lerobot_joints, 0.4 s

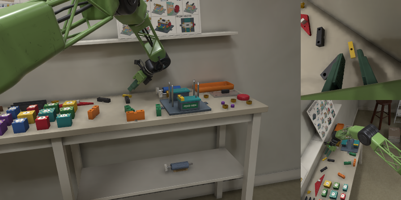R joints -1 69 60 55 61 -118, 1117 188 47, 4 72 -69, 100 -7 -1, 30. Torso joints 681. Base. Camera 50 -381 382, 87 38 -32, 38 -92 -5
{"j1.pos": -0.8, "j2.pos": 68.7, "j3.pos": 60.4, "j4.pos": 54.9, "j5.pos": 61.3, "j6.pos": -117.7, "grip.pos": 29, "t1.pos": 681.0, "forward.pos": 0.0, "left.pos": 0.0, "turn_left.pos": 0.0}

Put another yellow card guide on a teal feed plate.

{"j1.pos": -1.2, "j2.pos": 69.1, "j3.pos": 60.2, "j4.pos": 55.2, "j5.pos": 60.9, "j6.pos": -117.5, "grip.pos": 29, "t1.pos": 680.8, "forward.pos": 0.0, "left.pos": 0.0, "turn_left.pos": 0.0}
